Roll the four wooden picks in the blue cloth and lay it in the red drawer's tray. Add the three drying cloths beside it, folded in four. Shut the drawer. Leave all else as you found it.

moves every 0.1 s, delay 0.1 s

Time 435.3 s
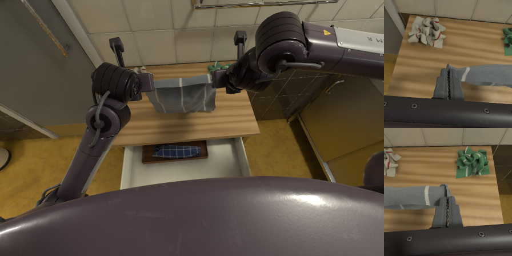C562 R524598353486571570598499520002e606542301 L457598346492571570599500511002e417616253

R498471497505500500500e497474498 L499471495506500501500
R498475497504501501500e497476497 L500475495505500501500
R499480498504501500500e497482498 L500481497503500500500
R499486499503500500500e498488498 L499486498502500500500
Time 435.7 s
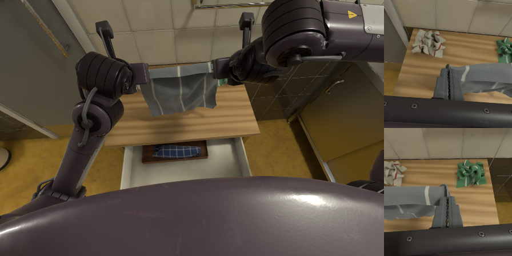C562 R523587353486565575598498520002e605532300 L457587345491566575599500512002e416614258

R500493499 L500492498
L500497498501500500500
hold
hold
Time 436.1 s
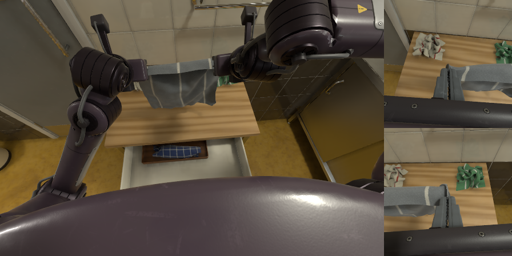C562 R523585352486565575598499520002e605531299 L457585344491564576599500512002e415613258

hold
hold
hold
R500501494 L500502495499500500500
